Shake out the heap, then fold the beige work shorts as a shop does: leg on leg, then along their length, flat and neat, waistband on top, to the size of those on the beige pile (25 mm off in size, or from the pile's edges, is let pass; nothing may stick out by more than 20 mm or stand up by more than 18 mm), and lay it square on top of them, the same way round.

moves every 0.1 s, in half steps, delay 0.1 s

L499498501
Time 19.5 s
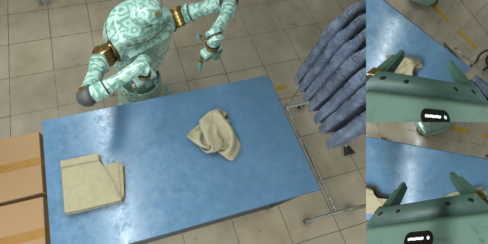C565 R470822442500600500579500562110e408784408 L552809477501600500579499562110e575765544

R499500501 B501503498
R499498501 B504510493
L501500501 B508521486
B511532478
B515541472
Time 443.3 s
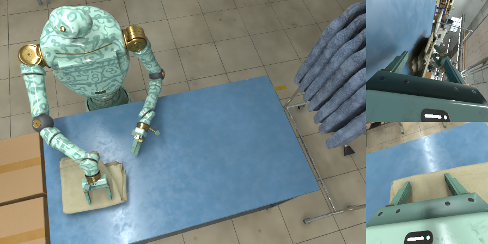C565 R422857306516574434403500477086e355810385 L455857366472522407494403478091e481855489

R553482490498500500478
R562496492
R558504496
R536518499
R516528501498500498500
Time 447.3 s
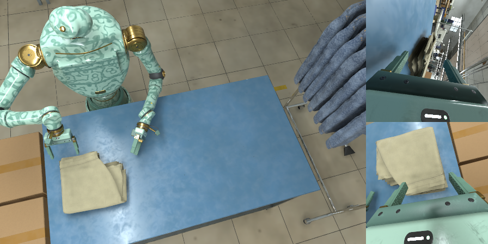C565 R379833354513583447403500477105e302803392 L455857366472522407494403479091e481855489

hold
L485498515502498500491
L470496528504496500480
L459494537504492498500
R498498500 L453494539506492498485
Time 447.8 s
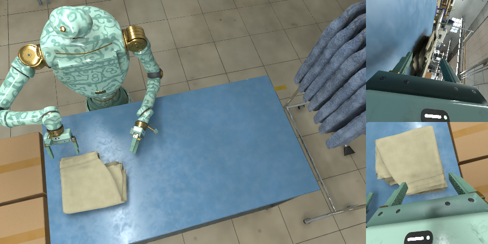C565 R380833354513584447403500477105e302803392 L452857369473524407494403477071e477856491

L445496540508490497500
L444496536506490500500
L463498521504494500500
L486498507e502498504
L492500503502500500486e522500498
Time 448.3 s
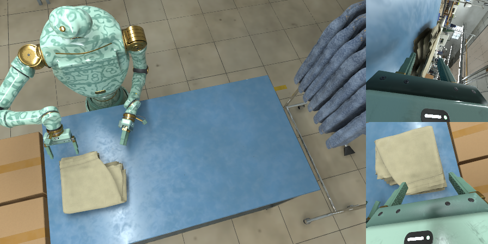C565 R379833354513584447403500477105e302803392 L440856378481529406495404472056e456858499

L471502510504496500500e474500506
L451502514506492500500e433498511
L463498511504492500500e468498504
Le526500494
Le555502488
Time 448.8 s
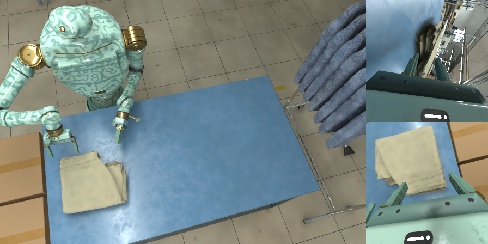C565 R379833354513584447403500477105e302803392 L432856380486532406496405468042e451858500

L490500501502498500487e531502488
L458504505506492500500
L446504506508490499500e432498501
L466500504e479500493
Le535504483
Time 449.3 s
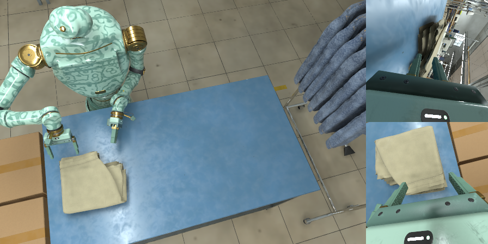C565 R379833354513584447403500477105e302803392 L426857380490535407497406465029e450858499

L502500500500500500500e559504478
L486502501502496500488e525502478
L454506501506490500500e461500487
L448506502506490500500e449498488
L470502500e498500478
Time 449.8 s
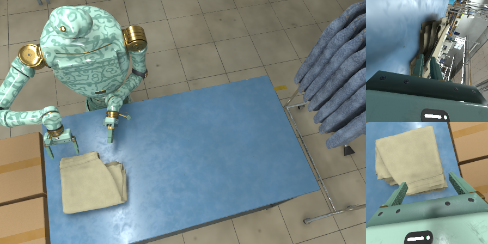C565 R379833354513584447403500477105e302803392 L421857381494537407498407463017e453858494

Le544502467
L500500500502500500492e553502462
L478502498504496500500e506500470
L456506495506492500500e454498479
L462504497504492500500e465498480
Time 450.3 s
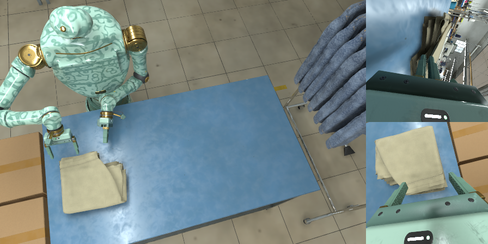C565 R380833354513584447403500477105e302803392 L416858380498540408499408460007e457859487

L484502499e504498476
L494500498502500500493e518498475
L482504495504498500500e483498485
L468506494504494500500
L474504496
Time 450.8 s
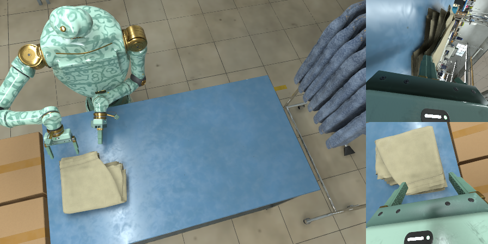C565 R380833354513584447403500477105e302803392 L409859379502543410501409457000e452858482

L490500501502498500500
L500500502
hold
hold
hold
